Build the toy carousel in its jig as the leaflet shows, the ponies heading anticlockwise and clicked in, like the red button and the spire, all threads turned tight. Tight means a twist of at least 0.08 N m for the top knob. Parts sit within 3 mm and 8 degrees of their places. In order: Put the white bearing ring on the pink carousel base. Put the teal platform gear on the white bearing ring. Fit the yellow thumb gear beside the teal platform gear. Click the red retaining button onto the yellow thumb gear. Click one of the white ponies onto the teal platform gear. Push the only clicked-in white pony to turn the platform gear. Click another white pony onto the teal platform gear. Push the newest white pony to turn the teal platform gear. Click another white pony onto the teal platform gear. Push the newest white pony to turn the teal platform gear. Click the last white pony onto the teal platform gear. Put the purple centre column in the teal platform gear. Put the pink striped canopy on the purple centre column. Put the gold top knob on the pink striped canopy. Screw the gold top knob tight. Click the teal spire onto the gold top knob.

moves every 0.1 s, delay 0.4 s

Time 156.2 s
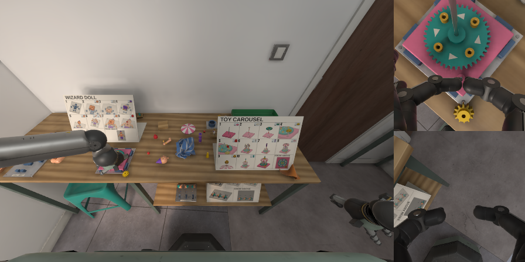C546 R648651280537589526557500418032t500475629i523603629m500524631r477600631e635562191 L391656336463584539580507559001t500514628i523408638m500495629r477410639e365555273 E500546

Lt500499498i500501500m500503498r500501501
L501494497501500500500t500502499m500500499
L503487495502501501500t500509501i500500499m500491500r500500501
L510489487505502503500t500514500i500498499m500483500r500499499
L519497478508503506500t500514500i500499500m500483500
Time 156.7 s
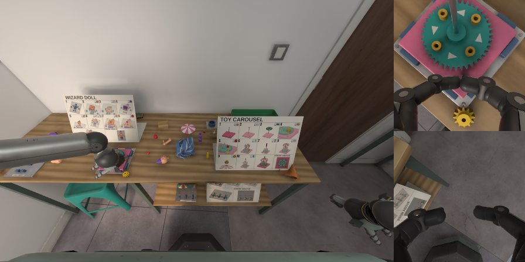C546 R648651280537589526557500418032t500475629i523603629m500524631r477600631e635562191 L391658336463584539580507559000t500509629i523398630m500495631r477398629e365555274 E500546

L522505474509503507500i500499500r500499499
L521510476510504506500r500496497
L515513484507503504500
L507516492r500498498
L500512498501500500500
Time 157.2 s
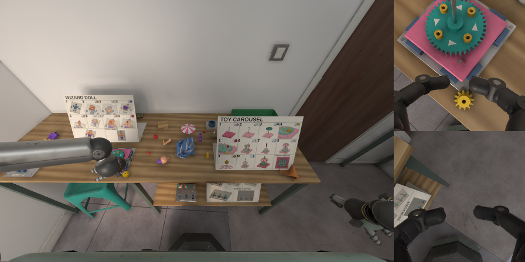C546 R648651280537589526557500418032t500475629i523603629m500524631r477600631e635562191 L399655328459577550582507557027t500523629i523397629m500478630r477400632e368557278 E500546

hold
hold
L500500499
hold
L500502500
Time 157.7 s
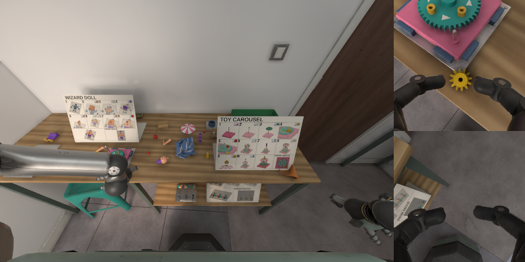C546 R648651280537589526557500418032t500475629i523603629m500524631r477600631e635562191 L402661324459572556584506555032t500526629i523398630m500476630r477397629e372563283 E500546

L499505501
L499508501
L499509501
L499509501e498504496
L500507501e497506495
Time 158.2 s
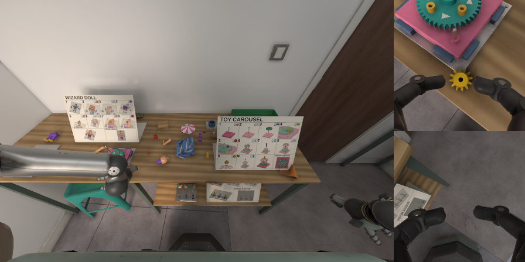C546 R648651280537589526557500418032t500475629i523603629m500524631r477600631e635562191 L402662325459572556584506555032t500526629i523398630m500476630r477397629e372563283 E500546

L500504500e498504496
L499501500
hold
hold
Lt500498500
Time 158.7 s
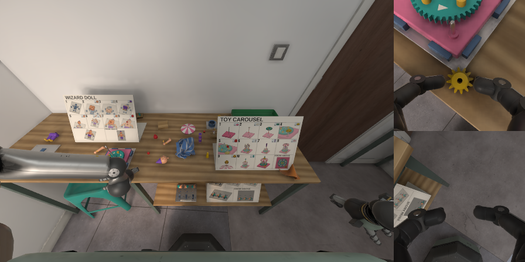C546 R648651280537589526557500418032t500475629i523603629m500524631r477600631e635562191 L402666325458572556584506555032t500526629i523398630m500476630r477397629e371566282 E500546

Lt500495500m500504500
Lt500494500m500505500
hold
Lm500505500
Lt500498500m500505500
Lt500498500m500505500
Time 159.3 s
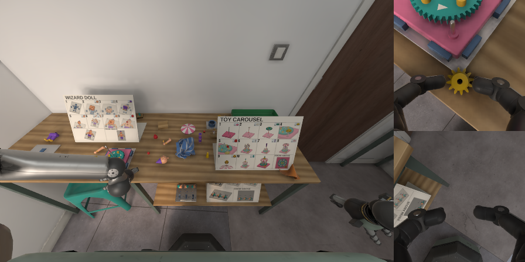C546 R648651280537589526557500418032t500475629i523603629m500524631r477600631e635562191 L402666326459572556584506555026t500522629i523398630m500479630r477397629e371565282 E500546

Lt500497499m500505500
Lt500496499m500505500
Lt500500499m500501499
Lt500498498i500501500m500505497r500502502
Lt500496497i500504503m500509495r500506505
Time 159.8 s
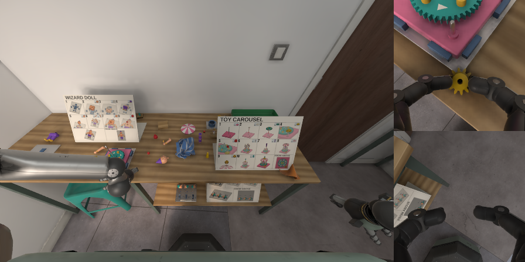C546 R648651280537589526557500418032t500475629i523603629m500524631r477600631e635562191 L402666326459572556584506555016t500519629i523398630m500485631r477397629e371565282 E500546

Lt500494497i500507506m500510495r500506505
Lt500496498i500506505m500505498r500506505
Lt500497499i500504503m500503499r500506505
Lr500506505
Lr500506504
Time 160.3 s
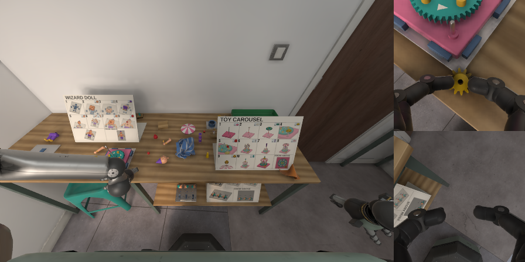C546 R648651280537589526557500418032t500475629i523603629m500524631r477600631e635562191 L402666326459572556584506555015t500519629i523404635m500487630r477401633e371565282 E500546

Lr500502501
L500497499
L500492499r500502501
L499485499t500496499m500504499r500504503
L499478500r500505503
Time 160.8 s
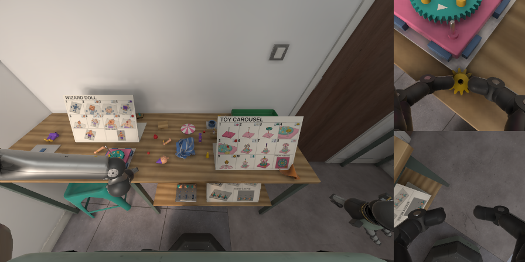C546 R648651280537589526557500418032t500475629i523603629m500524631r477600631e635562191 L402666326459572556584506555015t500519629i523409638m500487630r477410639e371565282 E500546

L495476503498497498500
L490478507495494494500t500496498m500506498r500501500
L487483510493493491500t500497498m500505498r500502501
L486489511493493490500r500502501
L488493510494494492500
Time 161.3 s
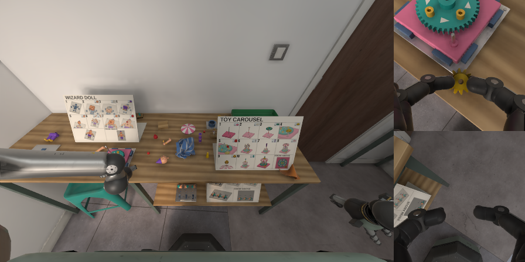C546 R648651280537589526557500418032t500475629i523603629m500524631r477600631e635562191 L401658326459573554583505556013t500518629i523409638m500487631r477414641e369563280 E500546

L492495507496496494500
L496497504498497496500
hold
hold
L496499503500499500500
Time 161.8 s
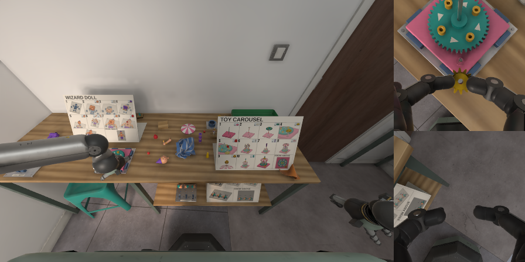C546 R648651280537589526557500418032t500475629i523603629m500524631r477600631e635562191 L396652331465584541576500565012t500517629i523409638m500487631r477416642e363556271 E500546

L492499507500498500500
L491500509501497499500
L491501509501496499500
L494503505
L498504502
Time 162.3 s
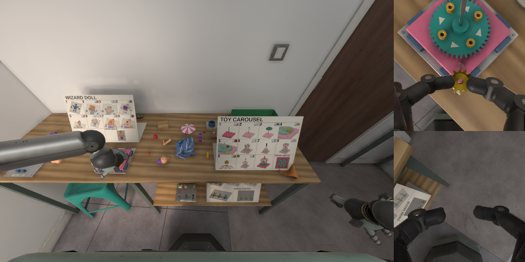C546 R648651280537589526557500418032t500475629i523603629m500524631r477600631e635562191 L393652333465585539574499567012t500517629i523409638m500487631r477416642e363556270 E500546

hold
hold
L500500498
hold
hold
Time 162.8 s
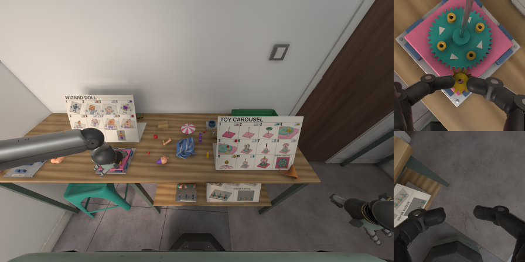C546 R648651280537589526557500418032t500475629i523603629m500524631r477600631e635562191 L391654336465585539572498570012t500517629i523409638m500487631r477416642e363557271 E500546

hold
L499500500
L499501500
L499502500
L500504500
L500505499
L500505499
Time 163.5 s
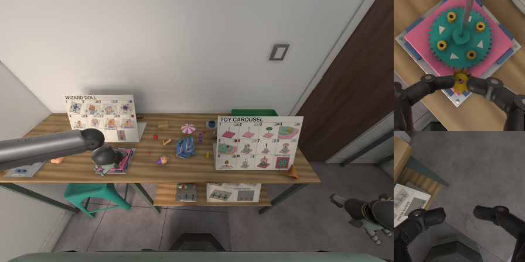C546 R648651280537589526557500418032t500475629i523603629m500524631r477600631e635562191 L391654336465585539572498570012t500517629i523409638m500487631r477416642e363557271 E500546

L499506499
L499508499
L500508499
L500507500
hold
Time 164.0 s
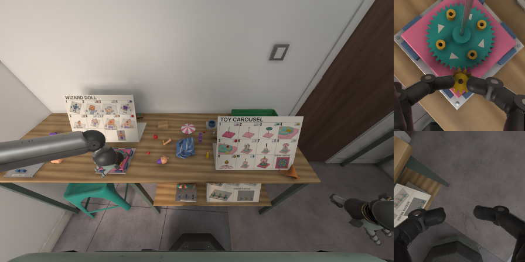C546 R648651280537589526557500418032t500475629i523603629m500524631r477600631e635562191 L391657336465585539572498570012t500517629i523409638m500487631r477416642e364558271 E500546

Lt500497499m500506497
hold
hold
Lt500499499m500503498
Lt500500499m500499500
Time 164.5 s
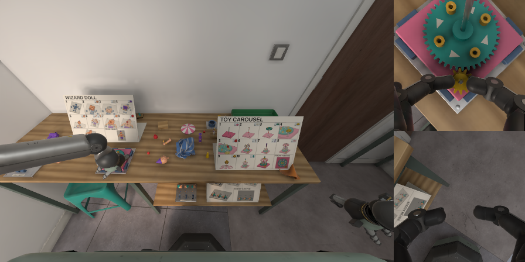C546 R648651280537589526557500418032t500475629i523603629m500524631r477600631e635562191 L391660336464585539572498570012t500517629i523409638m500487631r477416642e364559272 E500546

Lt500501500
hold
Lt500502500i500497498m500496500r500496498
Lt500505500i500493495m500493500r500489493
Lr500487491
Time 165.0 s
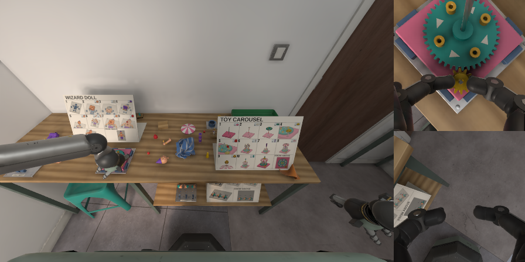C546 R648651280537589526557500418032t500475629i523603629m500524631r477600631e635562191 L391660336465585539572498570013t500518629i523409638m500487631r477416642e364559272 E500546

Lt500503500i500493494r500488491
Lt500501500i500494494r500492493
Li500496497r500495496
Li500496496r500497497
hold
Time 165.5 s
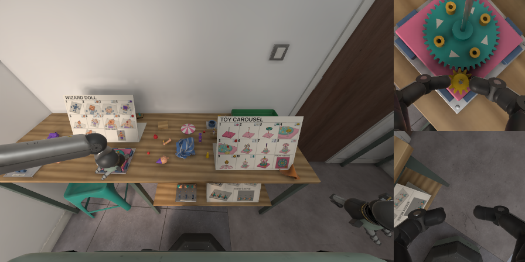C546 R648651280537589526557500418032t500475629i523603629m500524631r477600631e635562191 L391660336465585539572498570023t500522629i523404635m500481631r477405635e364559272 E500546

Li500497497r500499499
hold
hold
L499489499t500501500m500498500
L501479499
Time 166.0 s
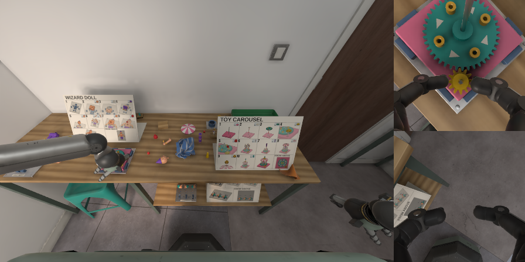C546 R648651280537589526557500418032t500475629i523603629m500524631r477600631e635562191 L391660336465585539572498570025t500522629i523399631m500480631r477398629e364559272 E500546

L507481500499503500500
L513487502499507500500
L520492503499511500500e503495505
L526494502499514500500e504494507
L530494500498515500500
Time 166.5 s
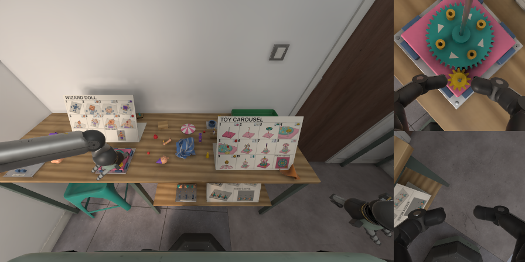C546 R648651280537589526557500418032t500475629i523603629m500524631r477600631e635562191 L392654337465585539573498568027t500523629i523398629m500478631r477398629e363557271 E500546

L530493499498515500500
L526493499499514500500
L522495499499512500500
L522495502499512500500
L525494507499513500500
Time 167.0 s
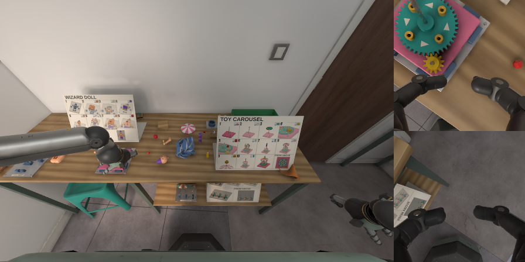C546 R648650280537589526557500418032t500475629i523603629m500524631r477600631e635562191 L406650338476587544588500548027t500523629i523398629m500478631r477398629e365554274 E500546

L529494517499514500500
L529494527499515501500
L524495534499513501500
L518496540499509500500
L511498541500506500500e517497521
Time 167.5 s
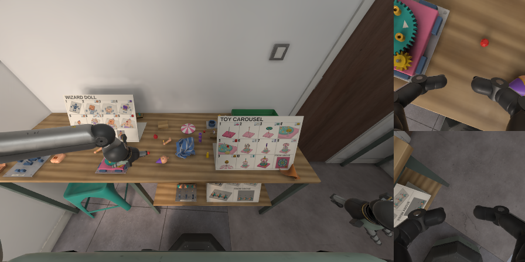C546 R648650280537589526557500418032t500475629i523603629m500524631r477600631e635562191 L421647342486587547597502525027t500523629i523398629m500478631r477398629e369554280 E500546

L508499540500505499500e517496518
L505499531500503499500e513499515
L502499521501502500500
L500499510
hold
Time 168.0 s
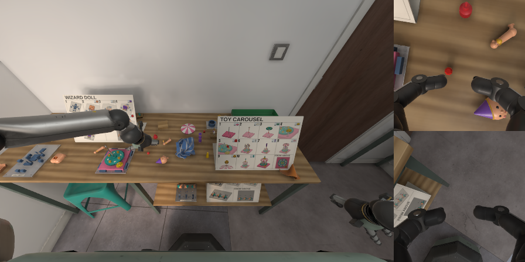C546 R648651280537589526557500418032t500475629i523603629m500524631r477600631e635562191 L430647363493588547600503508027t500523629i523398629m500478631r477398629e378553291 E500546

hold
hold
hold
B500503497
B500510489
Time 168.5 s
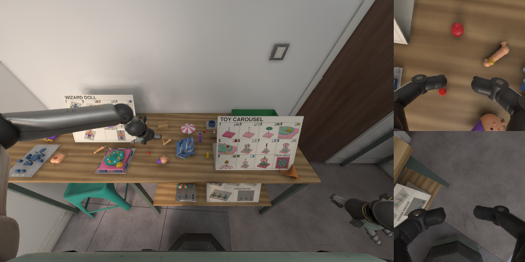C546 R648650280537589526557500418032t500475629i523603629m500524631r477600631e635562191 L431646369494588547600503507027t500523629i523398629m500478631r477398629e381553293 E500546

L499499499 B500521477
B500533465
B500543455
B501551446
B502557439
B502562434
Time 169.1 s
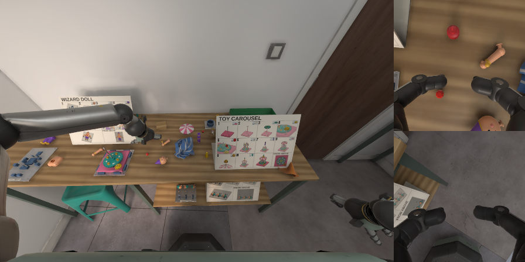C546 R647651280537589526557501418032t500475629i523603629m500524631r477600631e631562188 L430646369494588547600503507027t500523629i523398629m500478631r477398629e378553295 E500546

B502564431
B503565430
B503564431
B502560434
B501554441
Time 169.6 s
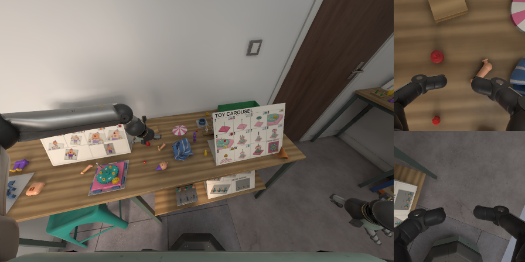C546 R648650280537589526557500418032t500475629i523603629m500524631r477600631e631562187 L431646370494588547600503507027t500523629i523398629m500478631r477398629e379553297 E500546

B501548448
B501539458
B500529468
B500518481
B500507492
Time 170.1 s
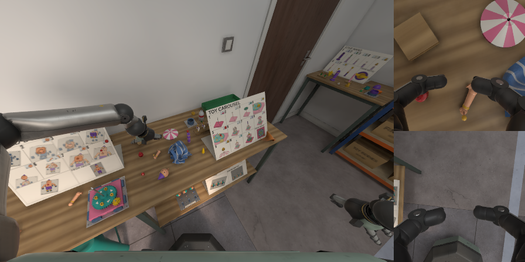C546 R649650280537589526557500418032t500475629i523603629m500524631r477600631e633562188 L431646370494588547600503507027t500523629i523398629m500478631r477398629e381553296 E500546

hold
hold
hold
hold
hold
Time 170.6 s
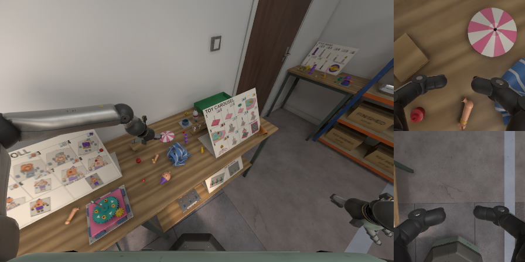C546 R649650280537589526557500418032t500475629i523603629m500524631r477600631e636562191 L432646369494588547600503507027t500523629i523398629m500478631r477398629e382553293 E500546

L504500504500503500500
L512499509500506500500
L520499515499510501500
L525499520499513501500
L530499524499516501500
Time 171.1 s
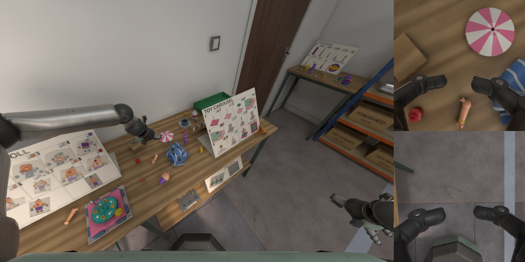C546 R648650280537589526557500418032t500475629i523603629m500524631r477600631e635562191 L431646370494588547600503506027t500523629i523398629m500478631r477398629e382553294 E500546

L532499526499517501500
L532498527499517501500
L532498526499517501500
L533499527500517501500
L532500526500517501500
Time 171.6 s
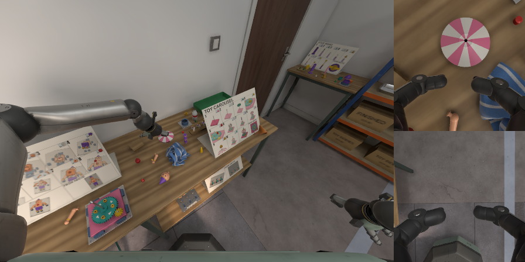C546 R648650280537589526557500418032t500475629i523603629m500524631r477600631e635562191 L445646381504589546598505482027t500523629i523398629m500478631r477398629e393553302 E500546

L531506525500516501500e542502517
L527514522500515501500e545502515
L518522515500510501500e538508509
L509527508501505500500e526514506
L502525502501502500500e514517502
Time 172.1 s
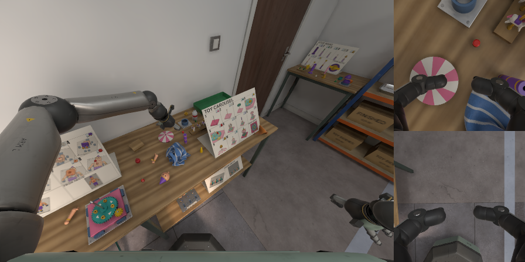C546 R648650280537589526557500418032t500475629i523603629m500524631r477600631e635562190 L463647396516590541587506452027t500523629i523398629m500478631r477398629e412554312 E500546

L499519500e509516501
L499510498e505509501
hold
hold
L499499499
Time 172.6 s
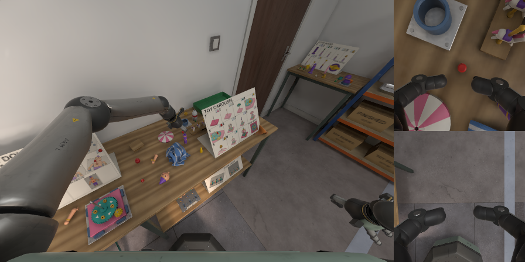C546 R648650280537589526557500418032t500475629i523603629m500524631r477600631e635562190 L470659402520590538580508440027t500523629i523398629m500478631r477398629e425560314 E500546

L499500500
L502504503
L505508506
L505511506
L503512503
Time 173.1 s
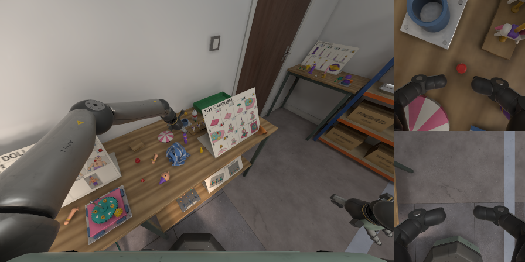C546 R648650280537589526557500418032t500475629i523603629m500524631r477600631e635562190 L470661402520590538580508440027t500523629i523398629m500478631r477398629e425560314 E500546

L501512500
L499509499
L499505499
hold
hold
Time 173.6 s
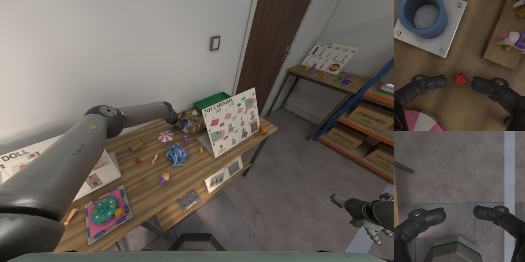C546 R648650280537589526557500418032t500475629i523603629m500524631r477600631e635562190 L473666405520590538580508440027t500523629i523398629m500478631r477398629e432566315 E500546

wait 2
Lt500498500m500502500
L498499498t500494500m500506500
Lt500495500
Lt500496500m500506500
Lt500497500m500506500
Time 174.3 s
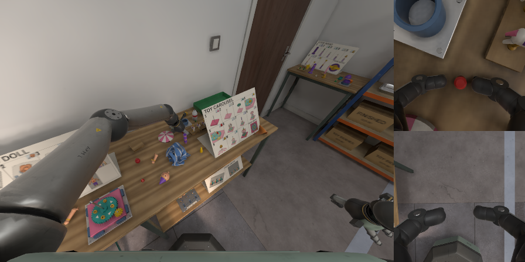C546 R648650280537589526557500418032t500475629i523603629m500524631r477600631e635562190 L473669405520590538580508440027t500523629i523398629m500478631r477398629e433568314 E500546

Lm500506500
Lt500497500m500506500
Lt500499500m500501500
Lt500498498i500501501m500505496r500502502
Lt500494496i500505504m500511493r500504503
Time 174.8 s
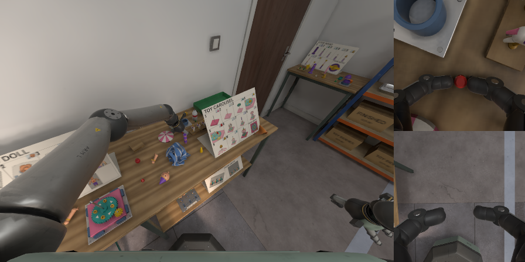C546 R648650280537589526557500418032t500475629i523603629m500524631r477600631e635562190 L472669405520590538580508440013t500518629i523398629m500487631r477398629e433567314 E500546

Lt500492494i500506505m500515490r500506505
Lt500492495i500506505m500513492r500506505
Lt500491495i500506505m500514492r500506505
Li500507505r500506505
Li500507504r500506505
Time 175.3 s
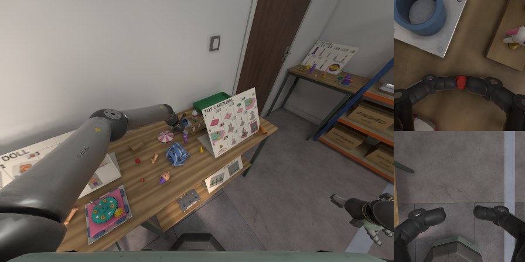C546 R648650280537589526557500418032t500475629i523603629m500524631r477600631e635562190 L472669405520590538580508440009t500516628i523402632m500489630r477401631e433567314 E500546

Li500507504r500506505
Li500507504
Li500507504r500506505
Li500507504r500508506
Li500507503
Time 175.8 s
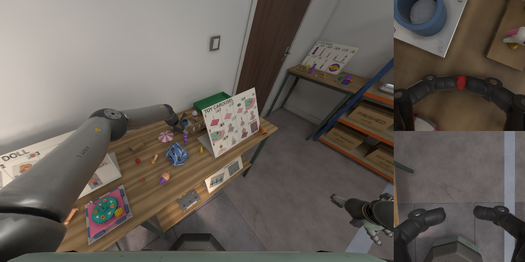C546 R648650280537589526557500418032t500475629i523603629m500524631r477600631e635562190 L472669405519590538580508440009t500516628i523412639m500489630r477403634e433567315 E500546

hold
hold
L501491498
L501480498
L499470497
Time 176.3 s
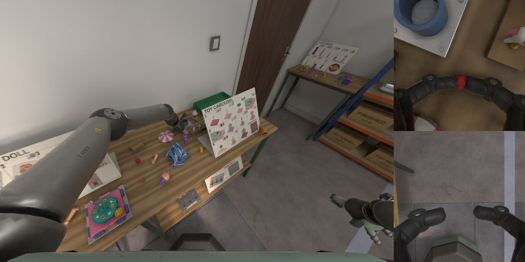C546 R648650280537589526557500418032t500475629i523603629m500524631r477600631e635562190 L472668405519590539580509441009t500516628i523422644m500489630r477405636e433567315 E500546

L499465494499499499500
L499464490500497499500
L501466484500496500500
L502470477500494500500
L503475471499493500500
